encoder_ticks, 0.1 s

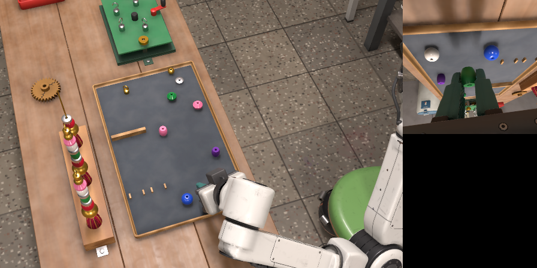R joints -52 35 59 112 -73 -102 47, 723 -127 70, 2 -64 -77, 100 2 0, 19. Torso joints 387. Base. Camera 996 369 1095, -26 -50 -83, -89 46 0
1459,2447,2725,3326,1222,891,2588,19,387,0,0,2048

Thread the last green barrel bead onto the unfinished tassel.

1519,2489,2711,3348,1252,947,2432,16,387,0,0,2048
